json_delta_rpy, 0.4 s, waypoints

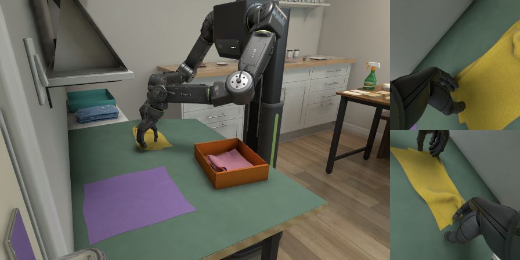R 481 -108 27, -15 -6 -99, 93 32 -16, 19, tips 13 17 105, 13 61 105, 5 36 63, -9 34 56, -18 32 50. L 543 110 28, -20 1 -98, -98 8 20, 31, tips 12 -17 104, 17 -61 105, 3 -61 105, -10 -61 103, -23 -63 92. Base. Camera 749 1016 435, -38 -85 -37, -91 41 -1

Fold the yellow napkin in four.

{"right": {"position": {"x": -1.7, "y": -0.3, "z": -4.4}, "rotation": {"roll": 0.1, "pitch": 0.5, "yaw": 1.3}, "thumb": {"thumb_x": 0.0, "thumb_y": 0.6, "thumb_z": -0.1}, "index": {"index_x": -0.2, "index_y": 0.2, "index_z": 0.0}, "middle": {"middle_x": 0.0, "middle_y": 0.1, "middle_z": 0.3}, "ring": {"ring_x": -0.1, "ring_y": -0.3, "ring_z": -0.4}, "little": {"little_x": 0.3, "little_y": 0.0, "little_z": 0.3}}, "left": {"position": {"x": -0.3, "y": 0.5, "z": -3.3}, "rotation": {"roll": 0.4, "pitch": 0.3, "yaw": 0.1}, "thumb": {"thumb_x": -0.1, "thumb_y": 0.4, "thumb_z": 0.2}, "index": {"index_x": 0.0, "index_y": 0.1, "index_z": 0.0}, "middle": {"middle_x": 0.0, "middle_y": 0.2, "middle_z": -0.1}, "ring": {"ring_x": 0.0, "ring_y": -0.1, "ring_z": 0.0}, "little": {"little_x": 0.0, "little_y": -0.2, "little_z": 0.0}}, "base": {"forward": 0.0, "left": -0.1, "turn_left": 0.0}}
